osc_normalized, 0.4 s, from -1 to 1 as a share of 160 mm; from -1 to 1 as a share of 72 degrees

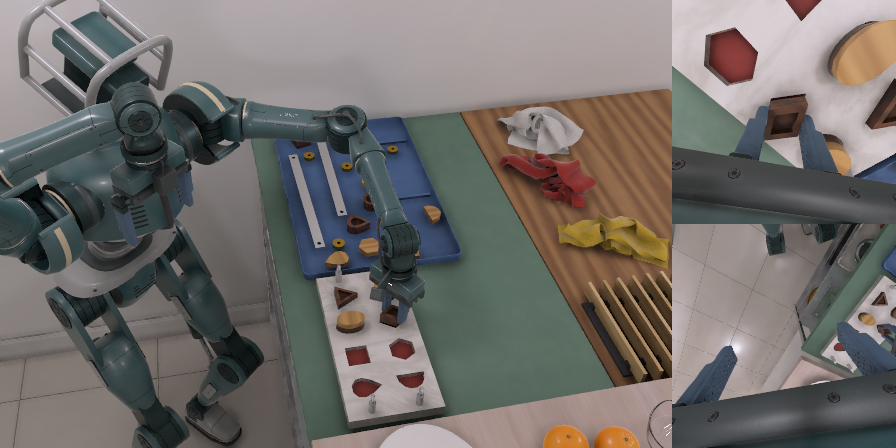R 325 -136 443, 0 0 -100, 0 100 0, 110. L 571 219 55, 0 0 -100, -99 13 0, 34. Base. Camera 1082 -656 1239, -44 58 -68, 79 61 0

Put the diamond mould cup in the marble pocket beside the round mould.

[0.000, 0.000, 0.000, 0.000, 0.000, 0.000, -1.00, -0.001, 0.001, -0.057, 0.000, 0.000, 0.000, 0.56, 0.000, 0.000, 0.000]
